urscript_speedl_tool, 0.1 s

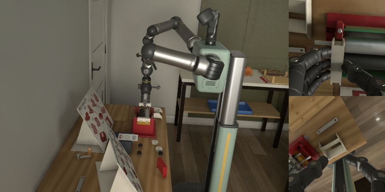R 46 602 2100, 0 100 -1, 53 0 85, 28, tips 0 -24 145, 23 102 129, 0 22 146, -23 103 129. L 46 754 1880, 0 100 3, -5 3 -100, 12, tips 0 15 144, 23 -15 147, 0 -15 147, -23 -14 147. Base. Camera 909, 2 35 94, 100 -6 0

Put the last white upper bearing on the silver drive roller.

speedl(in_tool([0.000, 0.000, 0.000, 0.00, 0.00, 0.00]), a=5) # right
rq_move(199) # right
set_thumb([0.000, 0.000, 0.000]) # right
set_index([0.000, 0.000, 0.000]) # right
set_middle([0.000, 0.000, 0.000]) # right
set_ring([0.000, 0.000, 0.000]) # right
speedl(in_tool([-0.003, 0.006, 0.040, 0.00, 0.00, 0.00]), a=5) # left
rq_move(255) # left
set_thumb([0.000, 0.000, 0.000]) # left
set_index([0.000, 0.000, 0.000]) # left
set_middle([0.000, 0.000, 0.000]) # left
set_ring([0.000, 0.000, 0.000]) # left
set_base([0.000, 0.000, 0.00])
